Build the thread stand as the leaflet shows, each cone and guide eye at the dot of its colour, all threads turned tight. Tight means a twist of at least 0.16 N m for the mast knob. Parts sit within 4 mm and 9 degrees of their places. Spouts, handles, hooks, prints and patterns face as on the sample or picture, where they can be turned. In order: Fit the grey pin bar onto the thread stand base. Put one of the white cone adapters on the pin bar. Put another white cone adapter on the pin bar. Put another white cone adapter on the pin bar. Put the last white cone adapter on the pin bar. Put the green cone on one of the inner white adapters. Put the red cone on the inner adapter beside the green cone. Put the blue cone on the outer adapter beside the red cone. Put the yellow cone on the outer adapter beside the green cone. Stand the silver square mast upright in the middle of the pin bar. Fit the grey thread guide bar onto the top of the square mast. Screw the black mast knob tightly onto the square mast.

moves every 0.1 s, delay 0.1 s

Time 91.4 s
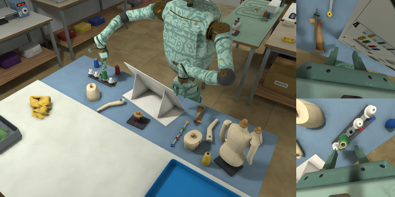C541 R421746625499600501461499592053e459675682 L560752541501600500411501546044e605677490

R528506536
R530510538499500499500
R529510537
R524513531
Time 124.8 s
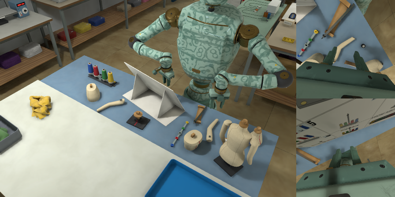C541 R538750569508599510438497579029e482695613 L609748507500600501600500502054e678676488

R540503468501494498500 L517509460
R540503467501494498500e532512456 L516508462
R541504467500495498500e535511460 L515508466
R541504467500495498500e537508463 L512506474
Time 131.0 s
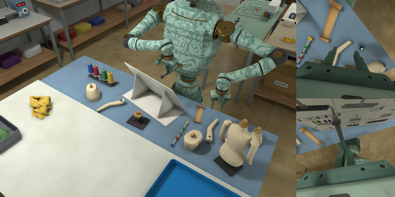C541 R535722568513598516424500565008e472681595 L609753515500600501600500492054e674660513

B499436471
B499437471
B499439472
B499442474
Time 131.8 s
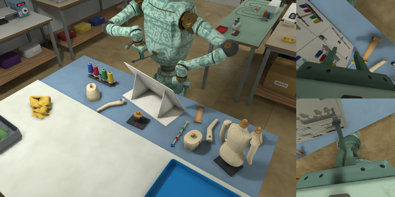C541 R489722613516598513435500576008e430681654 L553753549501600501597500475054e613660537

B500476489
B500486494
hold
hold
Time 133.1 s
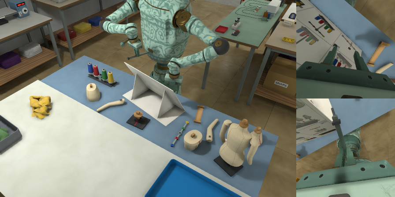C541 R484722619516598513437500578008e425681661 L546753553500600501596500473054e606660541

R477504503492498508500
R469506504488498510500
R465507504487498512500
R463506504487498513500
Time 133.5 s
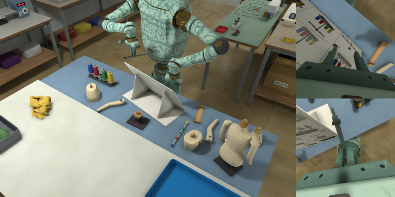C541 R475724620506600502435502576008e422682668 L546754553500600501596500473054e606660541

R464506504487497513500e495516535
R464506504486497513500e498520539
R464506504486497513500
R464506504486498513500
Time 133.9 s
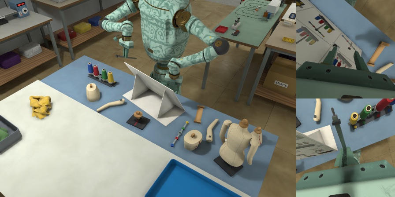C541 R457727622484596479431504572008e420690688 L546754553500600501596500473054e606660541

R464505504486498512500
R464505504486498513500
R464505504486498513500
R464504504486497513500
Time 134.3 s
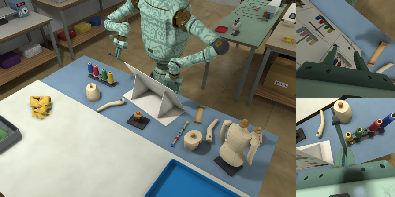C541 R443729623469587462428505569008e421694703 L546753553500600501596500473054e606660541

R464504504486497513500
R465504505486497513500
R465504505486497513500
R465503505486497513500
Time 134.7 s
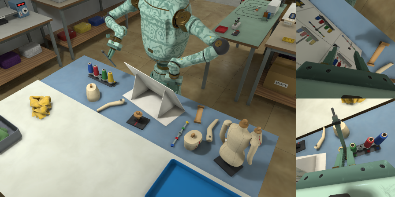C541 R428731625455570444424504565008e423691722 L546753553500600501596500473054e606660541

R465504505486498512500
R469507504486498512500
R475510504486497513500
R484513503488497511500
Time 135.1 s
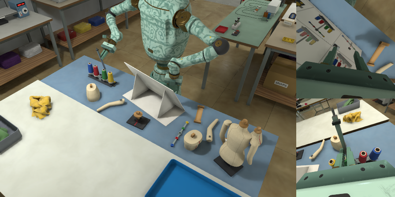C541 R413733627446547430421502561008e426687733 L546753553500600501596500473054e606660541

R493514501491498508500
R498510500495499504500
hold
hold
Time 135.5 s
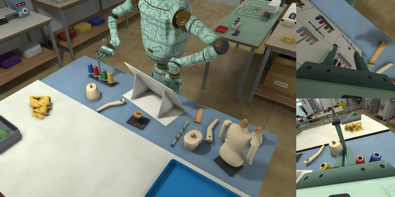C541 R408738628444530423419499558008e430691735 L546753553500600501596500473054e606660541

hold
R501504500500499501500
R501509499
R501509499
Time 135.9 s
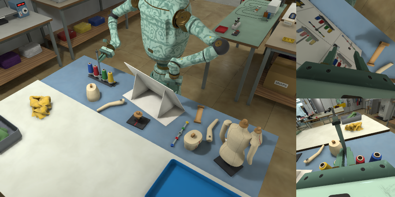C541 R408739628445530422418499558008e430692735 L546753553500600501596500473054e606660541

R501507500
hold
hold
hold
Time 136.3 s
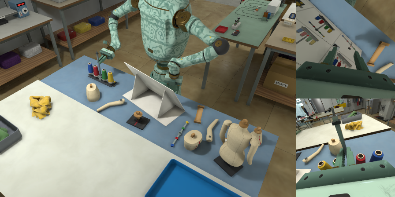C541 R409742628445530422418499557008e431693734 L546754553500600501596500473054e606660541

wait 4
R500505501
R500511501
R500513501
R500512501
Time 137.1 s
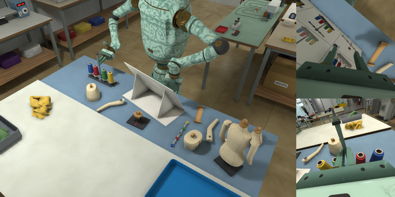C541 R409744628445529422418499557008e431695734 L546753553500600501596500473054e606660541

R500510501
R500508501
hold
hold
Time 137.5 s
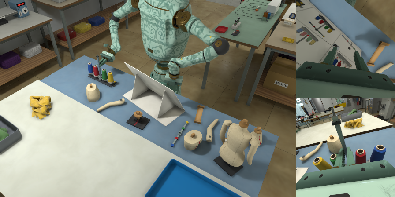C541 R409749628445529422418499557008e433697732 L546753553500600501596500473054e606660541

R500501501500500500520
hold
hold
hold
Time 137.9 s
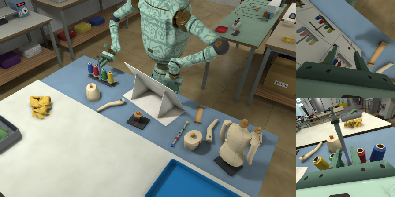C541 R408749628445529422418499557028e433697733 L546754553500600501596500473054e606660540

hold
hold
hold
hold
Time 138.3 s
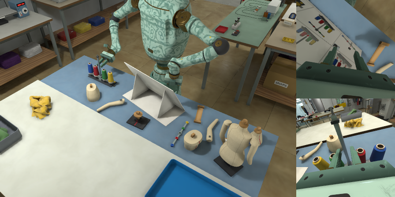C541 R408749628445530422418499557028e433697733 L546753553500600501596500473054e606660541

hold
hold
hold
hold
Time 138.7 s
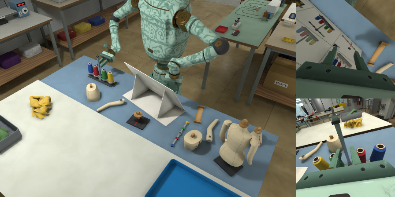C541 R408749628445530422418499557028e433697733 L546753553500600501596500473054e606660541

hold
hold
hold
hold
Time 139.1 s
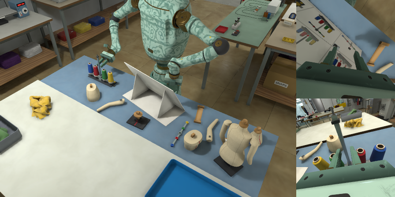C541 R408749628445530422418499557028e433697733 L546753553500600501596500473054e606660541

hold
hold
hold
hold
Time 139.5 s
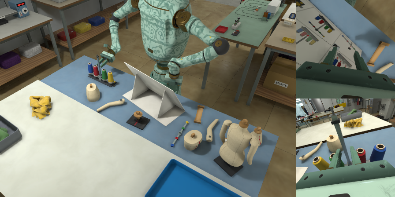C541 R408749628445530422418499557028e433697733 L546753553500600501596500473054e606660541

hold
R506500510501500500500 L508500495499501500500
R513500520503500498500 L518501488498502501483
R517501525508500494500 L528502481497502502500
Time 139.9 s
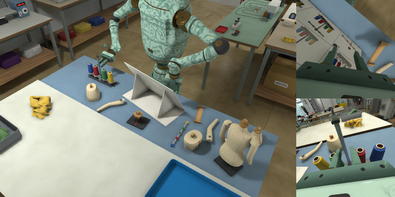C541 R410750631445531422418499557028e433695736 L548754552500600500596500472052e609658542

R519503527513500491500 L535503476496503502500
R519504526515500490500 L538503472496504501500
R519503525515500490500 L539503471496504501500
R519503524515500489500 L537503468495504502500
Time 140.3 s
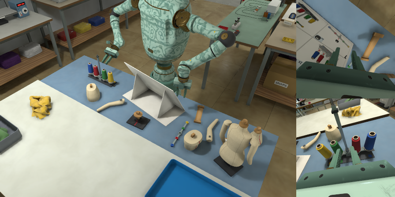C541 R418751642450552430418499558028e432686742 L563755540498600495595501468037e617648548

R520503524516499489500 L532504464494504503500
R520503524516499489500 L523506460494504503500
R520502524515500489500 L513507455494505502500
R521502524515500489500 L499507454494505502500
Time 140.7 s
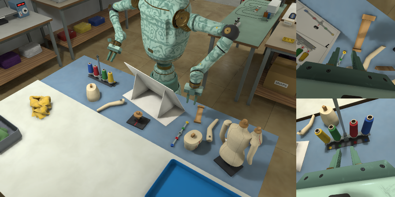C541 R426752652459571442418499557028e430681745 L575757526493599488593502463037e618645550

R520501523516500490500 L487508455494505502500
R518501522514500491500 L478508457495504502500
R515501518512500492500 L472508459495504502500
R509501510507500495500 L469507461495504502500
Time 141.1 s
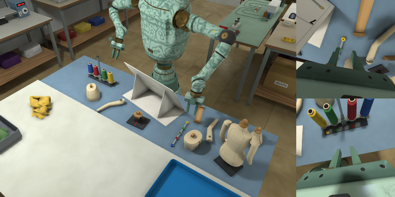C541 R435752662471587460418499557028e429676746 L570761506489597481590502456037e614652545

R503500503 L469508463495504502500
L472511468495503502500
L478514474496503502500e477520489
L486516484497502501500
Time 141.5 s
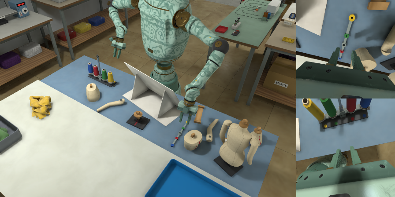C541 R437752664475590465418500557028e429676746 L558765490484595475587501451037e605663540

L493515494497502501500
R500500501 L499510501
hold
hold
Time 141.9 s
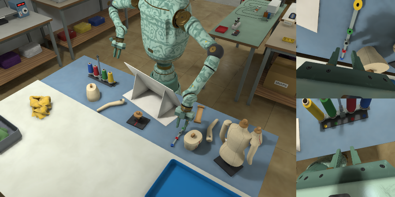C541 R437752664475590465418499557028e429675746 L554771486482594472586501448037e600668538

L499500500
hold
hold
hold
